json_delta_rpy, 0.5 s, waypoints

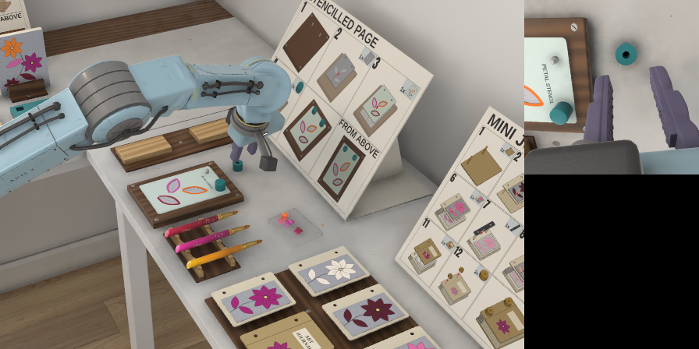R 717 82 52, -6 35 -94, 99 16 0, 30. Camera 87 -1064 935, 42 70 -58, 86 -50 2

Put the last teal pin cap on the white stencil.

{"arm": {"position": {"x": 1.6, "y": 10.5, "z": -27.7}, "rotation": {"roll": 14.3, "pitch": 2.2, "yaw": 0.5}}}
